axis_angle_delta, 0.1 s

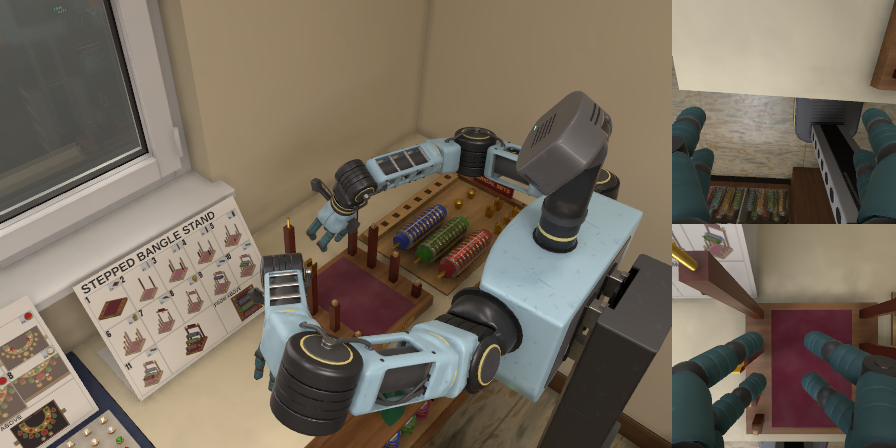R 533 9 252, 39 -2 -92, -6 -100 -1, 30, tips 19 -23 131, 19 23 131, -19 22 131, -19 -22 131. L 368 301 256, 0 0 -100, 0 -100 0, 112, tips 19 66 131, 19 -66 131, -19 -66 131, -19 66 131. Base. Camera -126 751 1174, 48 -57 -66, -76 -65 0

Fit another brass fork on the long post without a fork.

right position: -0.5 -7.3 0.0; rotation: -0.43 0.88 -0.21 0.6; gripper: 3.0; thumb: 0.0 0.0 0.0; index: 0.0 0.0 0.0; middle: 0.0 -0.1 0.0; ring: 0.0 0.1 0.0
left position: 0.0 -0.1 0.0; rotation: 0.95 -0.32 -0.02 0.2
